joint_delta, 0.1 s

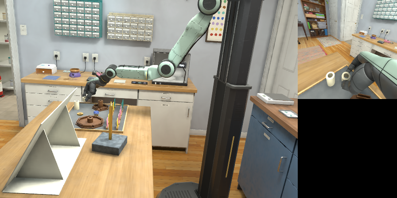R joints 23 22 65 -13 -44 60, 728 -273 73, 43 18 -88, 38 -92 -1, 12, tips 19 36 148, 20 81 150, 8 52 80, -13 49 72. Torso joints 829. Base. Camera 639 1329 601, -19 -93 -31, -98 18 6

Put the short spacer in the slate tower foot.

R462451612493434510488t501512497i502489497m500500497r500501498 B500500500
